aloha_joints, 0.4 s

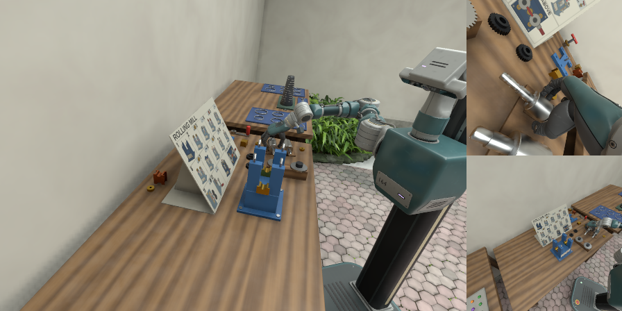R joints 91 131 -94 130 60 -56 22, 261 -530 791, -7 -24 -97, 95 -32 1, 52, tips 15 14 124, 24 80 125, 7 80 125, -10 40 66, -21 39 60. Torso joints 503. Base. Camera 805 504 1362, -28 -83 -49, -96 27 8
[1.581, 2.284, -1.643, 2.267, 1.054, -0.986, 0.378, 0.54, 0.015, 0.014, 0.124, 0.024, 0.080, 0.125, 0.007, 0.080, 0.125, -0.010, 0.040, 0.066, -0.021, 0.039, 0.060, 0.503, 0.000, 0.000, 0.000]

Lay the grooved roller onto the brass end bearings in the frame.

[1.581, 2.284, -1.643, 2.267, 1.054, -0.985, 0.378, 0.25, 0.015, 0.030, 0.122, 0.023, 0.070, 0.124, 0.007, 0.070, 0.123, -0.010, 0.040, 0.066, -0.021, 0.039, 0.059, 0.503, 0.000, 0.000, 0.000]
